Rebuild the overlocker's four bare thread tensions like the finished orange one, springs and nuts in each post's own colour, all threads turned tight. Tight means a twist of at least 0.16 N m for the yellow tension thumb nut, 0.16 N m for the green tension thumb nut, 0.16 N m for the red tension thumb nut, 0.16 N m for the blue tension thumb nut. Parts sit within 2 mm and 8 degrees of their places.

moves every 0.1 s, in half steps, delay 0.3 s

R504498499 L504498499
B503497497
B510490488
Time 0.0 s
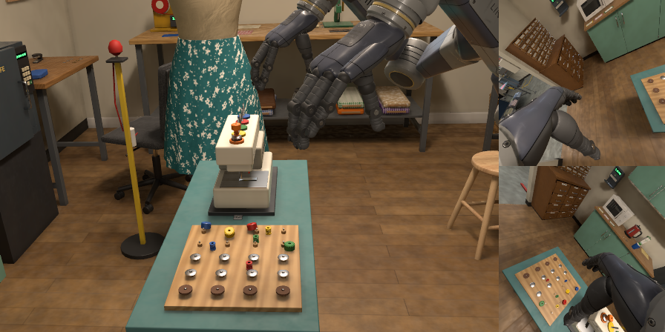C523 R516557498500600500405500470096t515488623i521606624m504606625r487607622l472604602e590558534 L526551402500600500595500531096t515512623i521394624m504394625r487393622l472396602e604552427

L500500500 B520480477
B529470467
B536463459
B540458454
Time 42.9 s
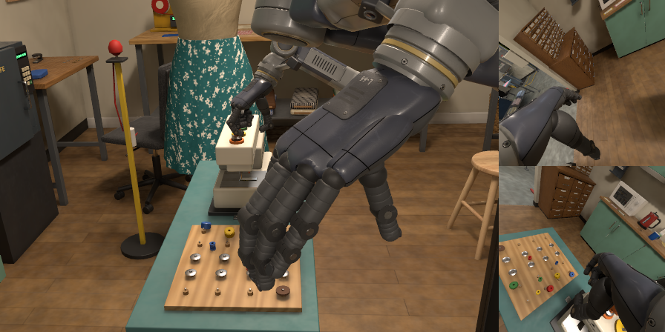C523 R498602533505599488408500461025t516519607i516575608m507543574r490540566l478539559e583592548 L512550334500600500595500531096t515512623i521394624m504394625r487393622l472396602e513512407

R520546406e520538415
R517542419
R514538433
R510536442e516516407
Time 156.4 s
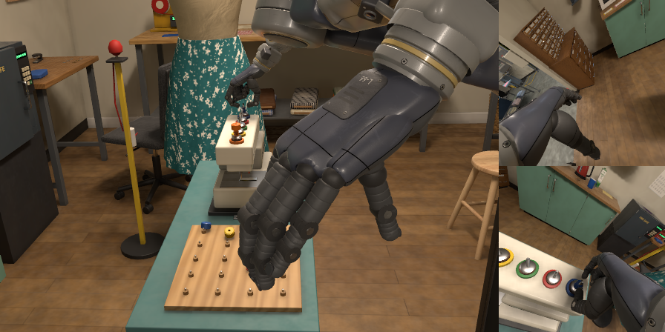C523 R491605619498599487402500519017t518524607i517568608m507544566r490542557l478541552e580541579 L512550334500600500595500531096t515512623i521394624m504394625r487393622l472396602e513512407

R504468425500498500500m500500503l501499503e541464500
R506484402l500500502e541468500
R504492394500498500500r500500501l500500501e534468497
R504496394498496500500e524468498
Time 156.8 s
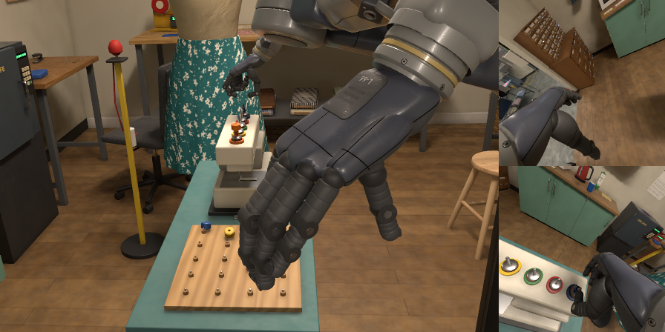C523 R491596612498599488402500519019t517523607i517570607m506544573r490540565l479539558e587534580 L512550334500600500595500531096t515512623i521394624m504394625r487393622l472396602e513512407

R504496394e516466496 Le500496500
R504498394500496500500e505462497
R507500395e499464496
R505498396500496500500e491456496
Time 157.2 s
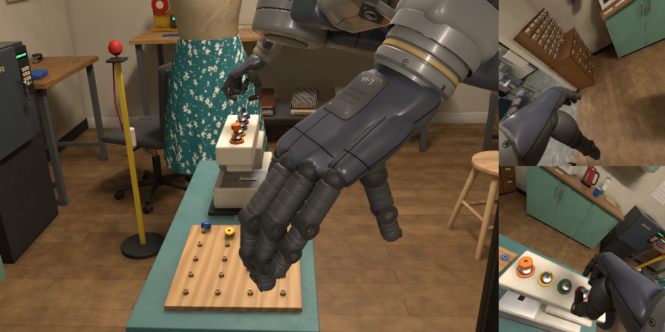C523 R491594590498599487401500516019t517523607i517570607m506544574r490540566l479539560e593526579 L512550334500600500595500531096t515512623i521394624m504394625r487393622l472396602e513511407

R504504394498496500500e476456496
R502508394498496500500e466460496
R503514396e458468496
R505520398500496500500
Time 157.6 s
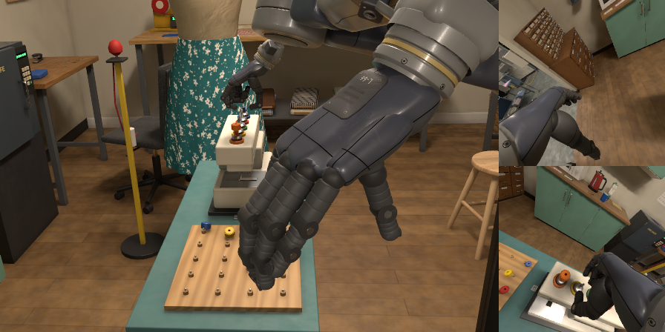C523 R492595567498599488401500514019t517523607i517570607m506544574r490540566l479539560e591517578 L512550334500600500595500531096t515512623i521394624m504394625r487393622l472396602e513512407

R506526400500496500500
R504532402498496500500
R503538404
R504544408500498500500
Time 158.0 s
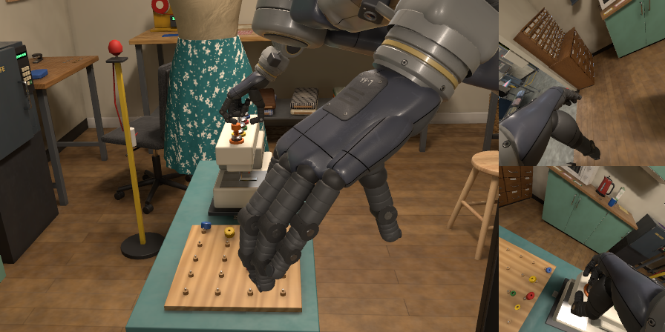C523 R492598544499599488401500510019t517523607i517570607m506544574r490540566l479539560e582515578 L512551334500600500595500531096t515512623i521394624m504394625r487393622l472396602e513512407

R505550412500496500500e443586496 Le500502498
R504558417500496500500e443586488
R502566419500496500500
R504570425500496502500
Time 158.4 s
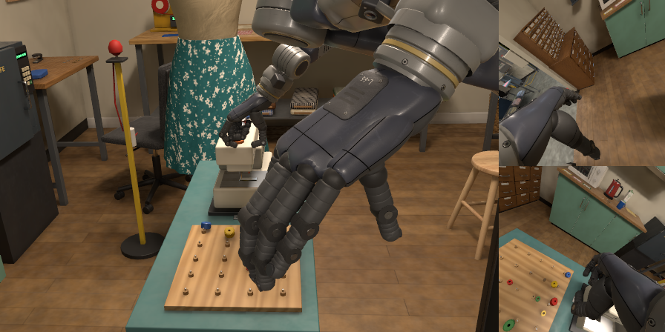C523 R492608524499599487400500508019t517523607i517570607m506544574r490540566l479539560e572533579 L512550334500600500595500531096t515512623i521394624m504394625r487393622l472396602e513512407

R505572429500496502500
R505576431e461584460
R504578433500498500500e463578454
R502578434500498500500e471576450
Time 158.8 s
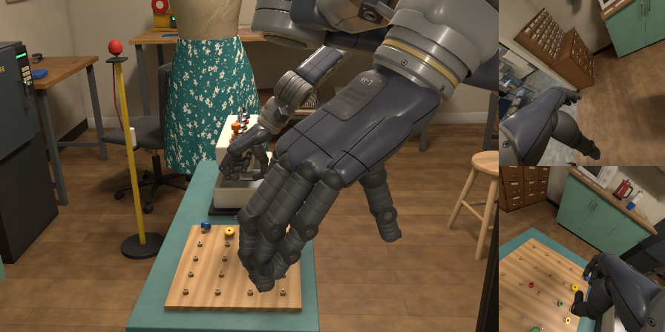C523 R492623507499599487400500505019t517523607i517570607m506544574r490540566l479539560e563554574 L512551334500600500595500531096t515512623i521394624m504394625r487393622l472396602e513512407

R502580435500498500500
R504576443
R505568462500498502500
R503556481
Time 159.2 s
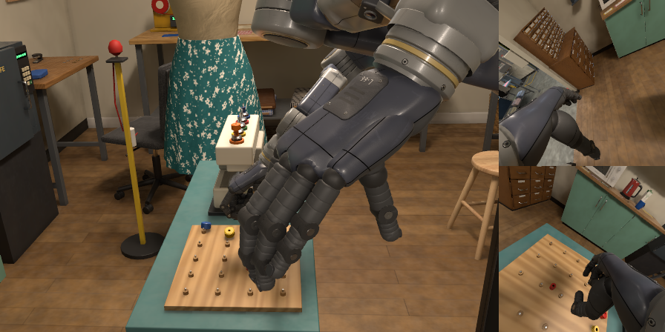C523 R492640492500599487400500503019t517523607i517570607m506544574r490540566l479539560e556571563 L512550333500600500595500531096t515512623i521394624m504394625r487393622l472396602e513512407

R502540493
R501524498500500500500e496508491
hold
R500500502
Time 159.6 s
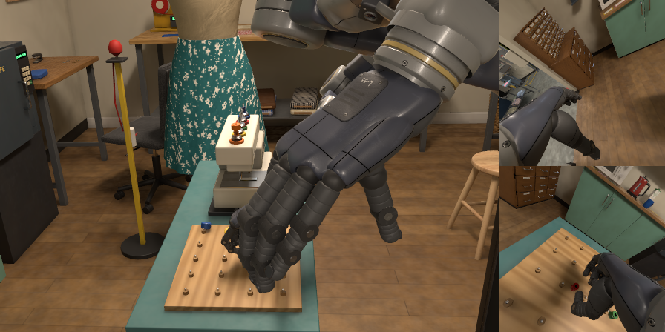C523 R493654485500599487400500502019t517523607i517570607m506544574r490540566l479539560e557580556 L512551333500600500595500531096t515512623i521394624m504394625r487393622l472396602e513512407

hold
hold
hold
hold
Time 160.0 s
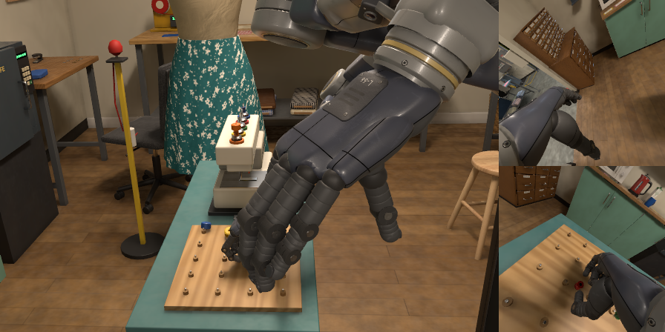C523 R493656485500599487400500502019t517523607i517570607m506544574r490540566l479539560e556579556 L512551333500600500595500531096t515512623i521394624m504394625r487393622l472396602e513512407

R500500502
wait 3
Re510508498
Re532528490
Re553542480
Re561548472
Re560546466
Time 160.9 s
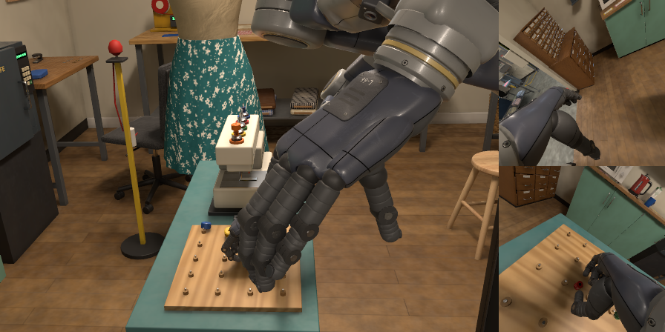C523 R493656485500599487400500502019t517523607i517570607m506544574r490540566l479539560e560582555 L512551333500600500595500531096t515512623i521394624m504394625r487393622l472396602e513512407

R502500501e558544461
Re557540455
Re551538450
Re548534447
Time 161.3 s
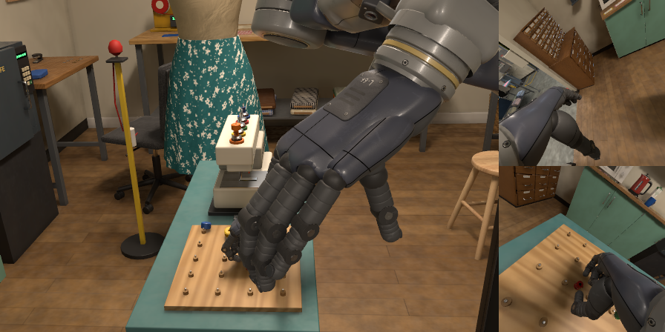C523 R493656485500599487400500502019t517523607i517570607m506544574r490540566l479539560e573592548 L512550333500600500595500531096t515512623i521394624m504394625r487393622l472396602e513512407

Re545532443
Rt500504499i500497500e539526443
R500508500t501505499i501495500
R500516500e506506482
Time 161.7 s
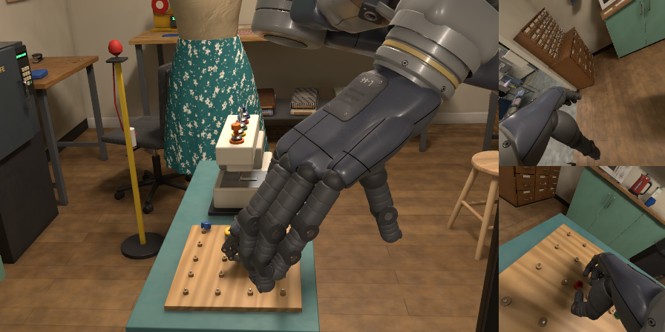C523 R493657485500599487400500502019t517523607i517570607m506544574r490540566l479539560e584599537 L512551333500600500595500531096t515512623i521394624m504394625r487393622l472396602e513512407

R502514500i500495500e502504491
Rt500501500i500495500
Rt500502500i501495500
Rt500503500i501495500
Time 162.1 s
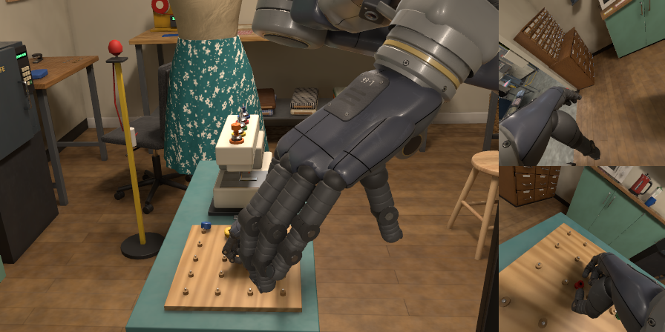C523 R493659485500599487400500502012t518528606i518566608m506544574r490540566l479539560e587602532 L512551333500600500595500531096t515512623i521394624m504394625r487393622l472396602e513512407

Rt500504500i501495500
Ri500495500
Rt500503500i500495500
Rt500501499i500498498
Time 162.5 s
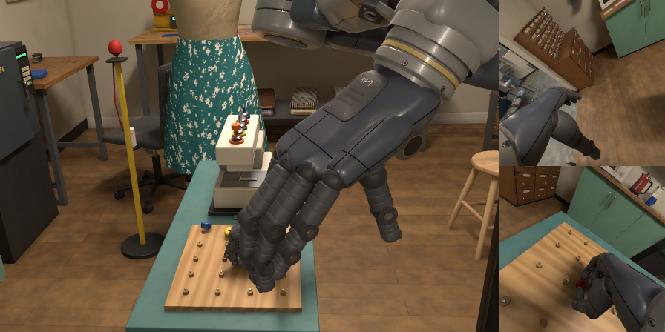C523 R493659485500599487400500502006t518531606i519560608m506544574r490540566l479539560e587602532 L512551333500600500595500531096t515512623i521394624m504394625r487393622l472396602e513512407

R502496501t501504498i501496497m500500497r500500497l500500498
R502490501t501507496i502493495l501500497
R502480500i501493496m500500497r500500497
R500470502t500507497i501491496m500500497r500500497l501501497
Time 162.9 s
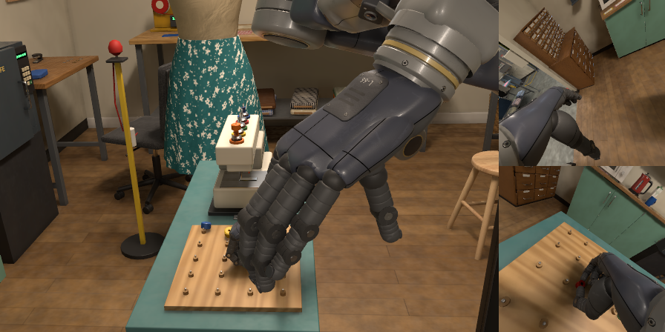C523 R493659485500599487400500502004t518532606i518558608m506544574r490540566l479539559e587602532 L512551333500600500595500531096t515512623i521394624m504394625r487393622l472396602e513512407

R501454512m500500497
R502442524m500500497r500500497l500500498
R501434545500498500500i502491495m500500497r500501497l500500498
R500430564
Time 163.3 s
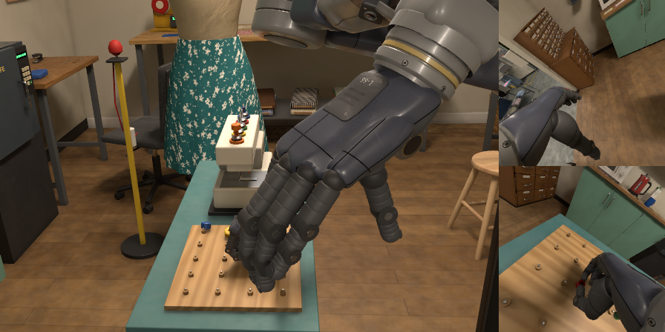C523 R492654485500599487400500502002t518533606i518558608m506544569r490540562l479540556e586601534 L512551333500600500595500531096t515512623i521394624m504394625r487393622l472396602e513512407

R499430577500498500500m500500497r500501497l500501498
R499434579500496500500
R499436579
R499436577500496500500m500501498r500501499l500501499
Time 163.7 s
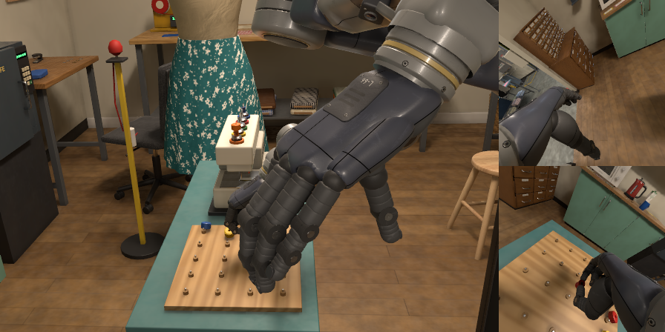C523 R492639496500599487400500501002t518533606i519558609m506544566r490541558l479540553e587596543 L512551333500600500595500531096t515512623i521394624m504394625r487393622l472396602e513512407

R499436577
R500436581500496500500
R500436581
R500438581500496500500
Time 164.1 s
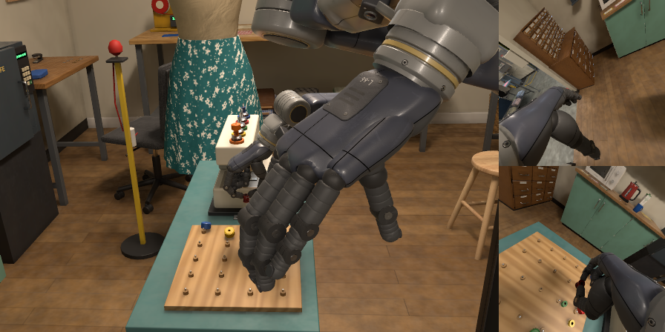C523 R492625514500599487400500498003t518533606i519558609m506544563r490542557l478541552e588587555 L512550333500600500595500531096t515512623i521394624m504394625r487393622l472396602e513512407

R500440581
R498442583498496500500
R498444583
R499446585500496500500
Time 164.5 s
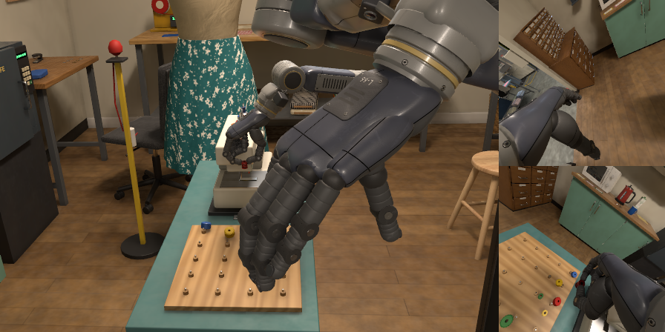C523 R491610534500599488400500496003t518533606i519558609m506545563r490542556l478542551e590578564 L512550334500600500595500531096t515512623i521394624m504394625r487393622l472396602e513512407

R499448587
R499452587500496500500e494456526
R500456589500496500500
R499462593500496500500
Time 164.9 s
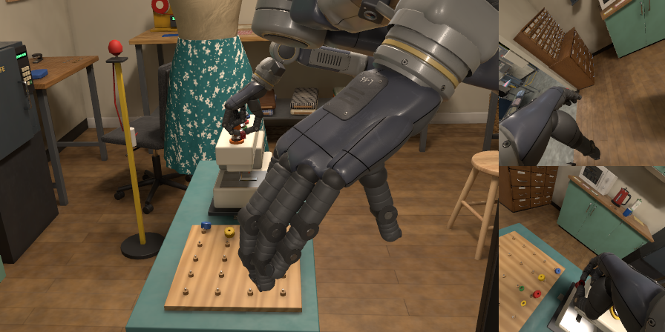C523 R491600550501599487400500493003t518533606i519558609m506545563r490542556l478542551e591569569 L512550334500600500595500531096t515512623i521394624m504394625r487393622l472396602e513512407

R499472595
R500480597502498500500e481470513
R498492599502496500500e476470512
R498504599e469476510
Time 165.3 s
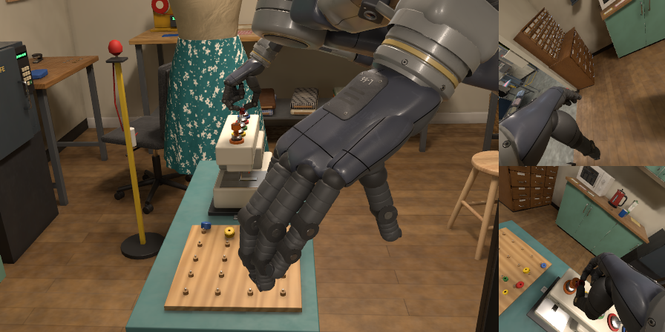C523 R490591570501599487400500490003t518533606i519558609m506545563r490542556l478542551e588562573 L512550334500600500595500531096t515512623i521394624m504394625r487393622l472396602e513512407

R498514598500498500500e463482507
R499520593e458480506
R501528568
R502536539502500501500
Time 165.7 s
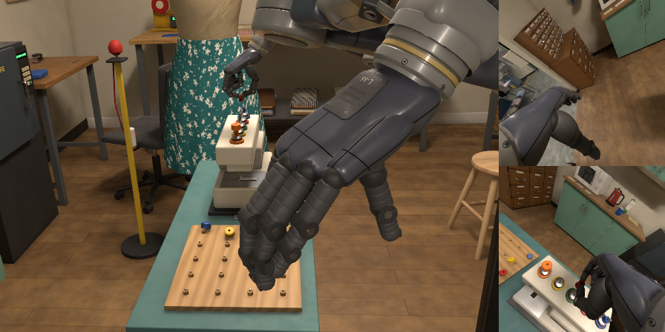C523 R490590592502599487401500488003t518533606i519558609m506545563r490542556l478542551e582557576 L512550334500600500595500531096t515512623i521394624m504394625r487393622l472396602e513512407

R502532516
R503522503
hold
R503502497
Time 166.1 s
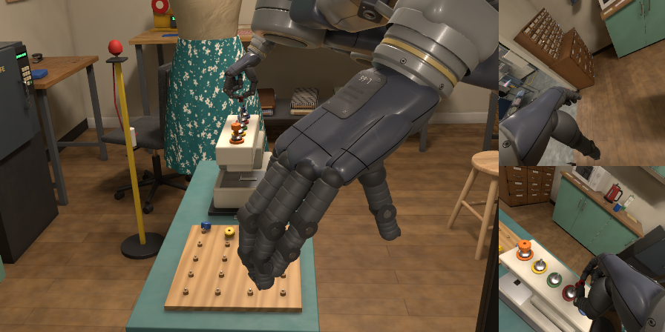C523 R489597606502599487401500487003t518533606i519558609m506545563r490542556l478542551e577556576 L512550334500600500595500531096t515512623i521394624m504394625r487393622l472396602e513512407

hold
hold
hold
hold
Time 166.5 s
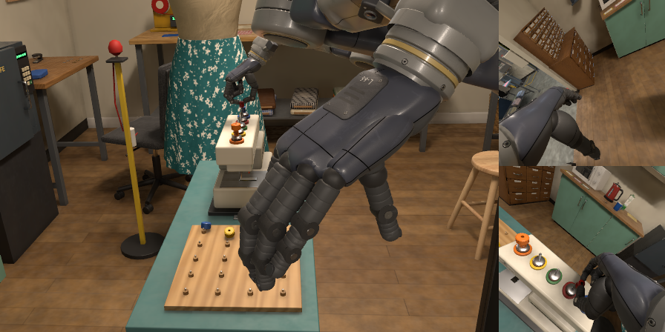C523 R489599606502599487401500487003t518533606i519558609m506545563r490542556l478542551e577557575 L512550334500600500595500531096t515512623i521394624m504394625r487393622l472396602e513512407

hold
R503496495
hold
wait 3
R501500498
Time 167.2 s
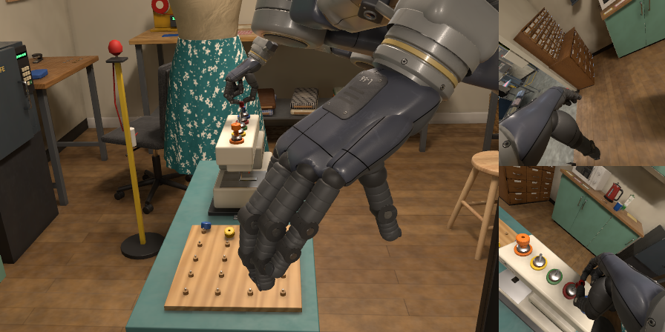C523 R489599606502599487401500487003t518533606i519558609m506545563r490542556l478542551e577557575 L512550334500600500595500531096t515512623i521394624m504394625r487393622l472396602e513512407

R500502498
R501504498
R502506500
R502508500
R501510498
R503510497
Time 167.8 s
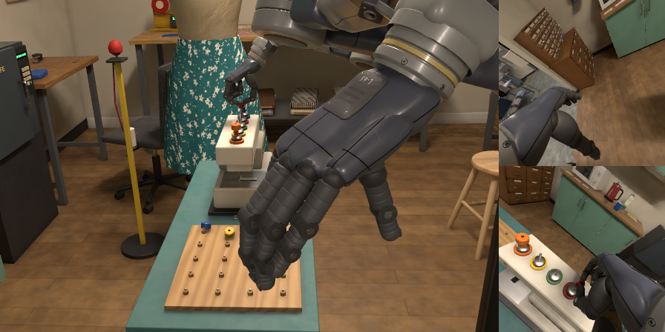C523 R489600605502599487401500487003t518533606i519558609m506545563r490542556l478542551e577558575 L512550334500600500595500531096t515512623i521394624m504394625r487393622l472396602e513512407

R503510497
R503510497
R501508498
R501508498
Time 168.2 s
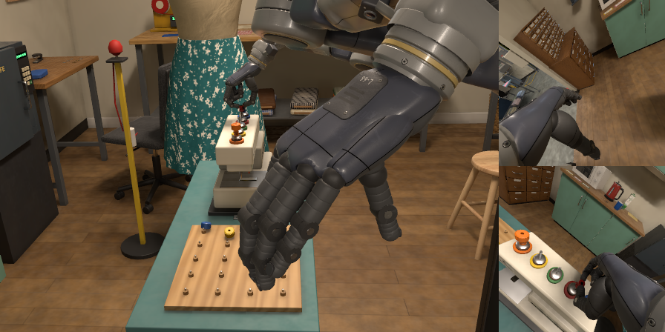C523 R489603606502599487401500487003t518533606i519558609m506545563r490542556l478542551e577559574 L512550334500600500595500531096t515512623i521394624m504394625r487393622l472396602e513512407

R501508498i502490494r499501499
R504508499
R502508500
R501506498
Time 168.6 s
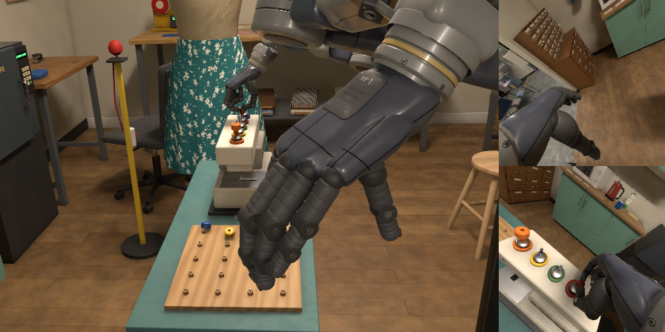C523 R489605605502599487401500487003t518533606i519558609m506545563r490542556l478542551e577560574 L512550334500600500595500531096t515512623i521394624m504394625r487393622l472396602e513512407

hold
hold
Rt500505498i500492495
R504496499t500502499i500496498
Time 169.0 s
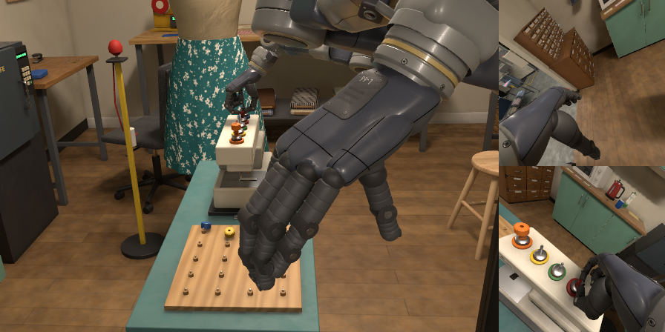C523 R489607606502599487401500487003t518534606i520557609m506545563r489543556l478542551e576561574 L512550334500600500595500531096t515512623i521394624m504394625r487393622l472396602e513512407

R504494499t500499500i500501500
R501494498t500498500i500502500
R501492498t500496501i500503500
R501486498t500496501i500504500
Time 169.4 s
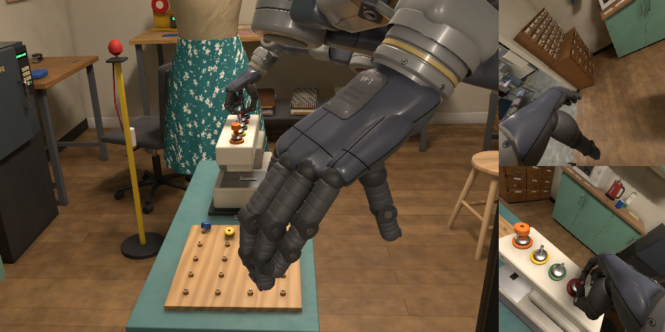C523 R489607606502599487401500487003t518533606i520558609m506545563r489543556l478542551e576561574 L512550334500600500595500531096t515512623i521394624m504394625r487393622l472396602e513512407

R501474498t499491500i499511499m500499504r500499504l501498502
R503462495t499494499i498509499m500499506l501498503
R506454482i498506499m500500506r500498507l501498506e511482510
R505450464i498501500m500500506e520486507
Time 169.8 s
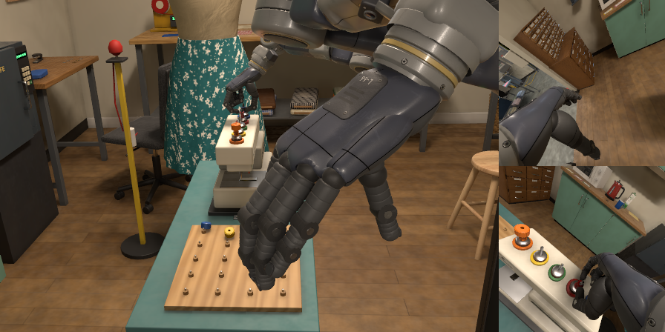C523 R489605606502599487401500487010t518529607i520562609m506545563r489543556l478542551e577560574 L512550334500600500595500531096t515512623i521394624m504394625r487393622l472396602e513512407

R508464434m500500506r500501503e531504500
R512480408500498500500i499500500r500500502l500500502e540518494
R511492396r500500502l500500502e537524491
R511496396e528524489
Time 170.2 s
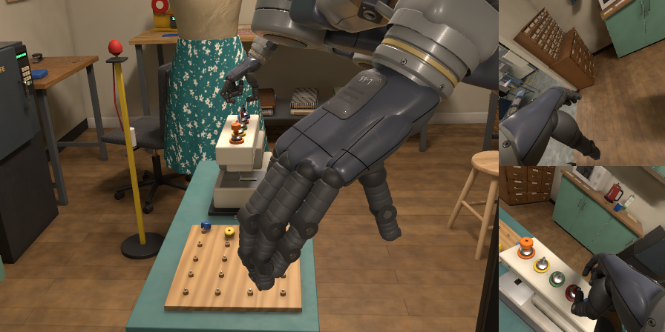C523 R490596600501599488401500487018t517524606i518570608m506544571r490540563l479539557e582558575 L512550334500600500595500531096t515512623i521394624m504394625r487393622l472396602e513512407

R511498396e524522488
R511502398r500499501e520520489
R511510398498498500500e514522488
R512520400e509526485
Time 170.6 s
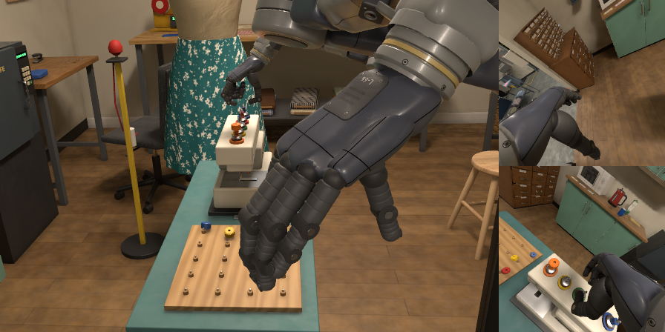C523 R491594578502599488401500487018t517524606i517570608m506544574r490541565l478539559e590563573 L512550334500600500595500531096t515512623i521394624m504394625r487393622l472396602e513512407

R510530402e506530482
R509540407500498500500e503534479
R509550413e502538475
R509560419e503540470
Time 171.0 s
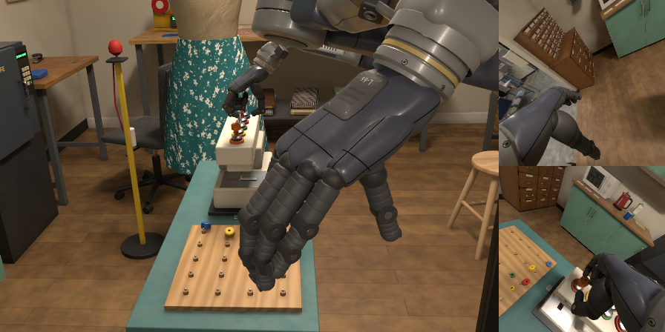C523 R493598556501599487401500486018t517524606i517570608m506544574r490540566l478539559e593569569 L512550334500600500595500531096t515512623i521394624m504394625r487393622l472396602e513512407

R508568426
R508574432500498500500
R507580438
R507584445
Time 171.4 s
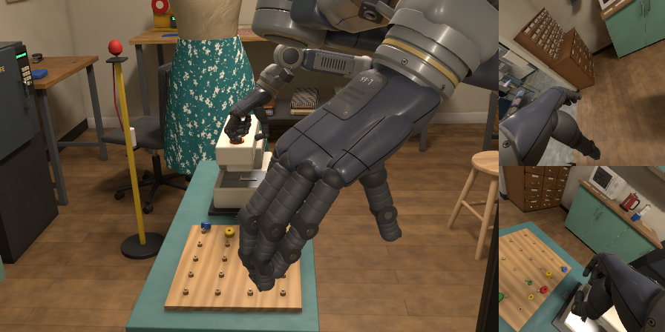C523 R495610538502599487401500485018t517524606i517570608m506544574r490540566l478539559e594578563 L512550334500600500595500531096t515512623i521394624m504394625r487393622l472396602e513512407

R507586447e507536461
R508586449e503520479
R506586451e492500502
R507586455500498500500e480488518
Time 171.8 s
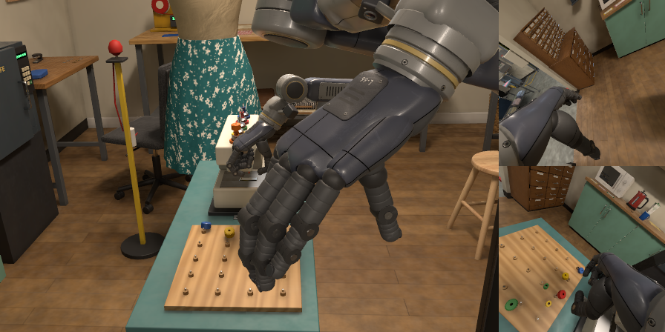C523 R496628525502599487401500484018t517524606i517570608m506544574r490540566l478539559e596587554 L512551334500600500595500531096t515512623i521394624m504394625r487393622l472396602e513512407

R506578467e477492514
R504564483e485504498
R502544491e493510489
R503528497e498508492
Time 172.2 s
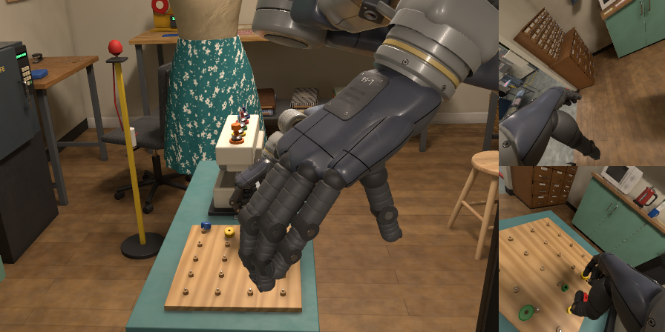C523 R497647514503599487401500483018t517524606i517570608m506544574r490540566l478539559e593587555 L512550333500600500595500531096t515512623i521394624m504394625r487393622l472396602e513512407

R504514499e499504496
hold
hold
hold
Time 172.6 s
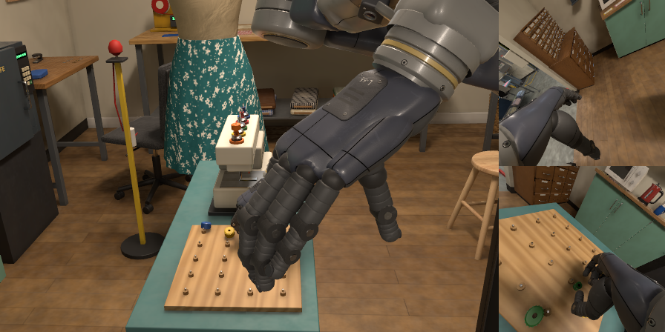C523 R497656513502599487401500483018t517524606i517570608m506544574r490540566l478539559e592588554 L512551333500600500595500531096t515512623i521394624m504394625r487393622l472396602e513512407

hold
hold
R500500502
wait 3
R502508500t501505500i501495500
